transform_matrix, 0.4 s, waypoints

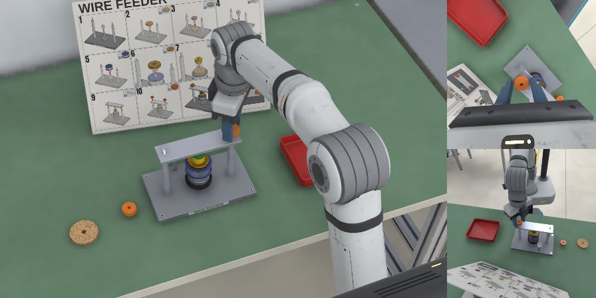R 579 -99 1013, -1 0 -100, -58 82 0, 37. Camera -191 506 2099, 52 -39 -76, -59 -81 2
matrix: -0.818 -0.575 -0.007 0.579 -0.575 0.818 -0.004 -0.099 0.008 0.000 -1.000 1.013; gripper: 0.037

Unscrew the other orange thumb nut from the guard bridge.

matrix: -0.998 -0.057 -0.001 0.579 -0.057 0.998 -0.003 -0.099 0.001 -0.003 -1.000 1.014
